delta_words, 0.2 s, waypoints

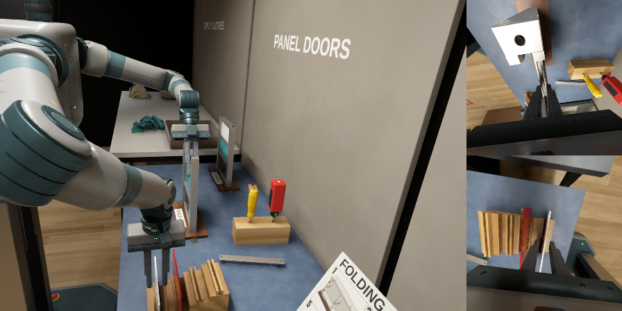R -148 593 641, -2 100 7, -96 0 -28, 26. L -106 456 1009, 14 86 -48, 96 0 27, 13. Base. Camera 676, 3 35 93, 100 -8 0

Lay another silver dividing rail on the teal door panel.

R left 1 down 4 tipaway 0 close 26 L left 1 down 6 near 1 tipaway 1 open 21 B500500500
